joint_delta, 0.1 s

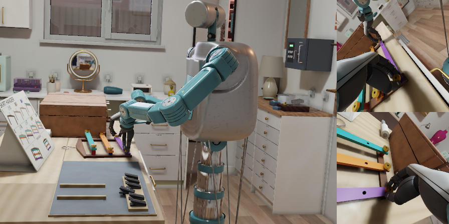R joints 3 17 -10 115 -10 -86 47, 423 -298 37, 0 1 -100, 83 -56 0, 16, tips 15 32 124, 24 64 125, 6 62 124. L joints 51 29 -75 95 69 -53 -28, 395 22 38, 0 1 -100, -10 100 1, 16, tips 16 -31 124, 24 -63 125, 7 -62 124. Torso joints 410. Base. Camera 559 2048 530, -16 -97 -15, -99 16 5

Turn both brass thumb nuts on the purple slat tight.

R563440461436361361701485t503515496i499493498m500496498 L554439480368698395156485t502485495i498510497m500505498 B500500500
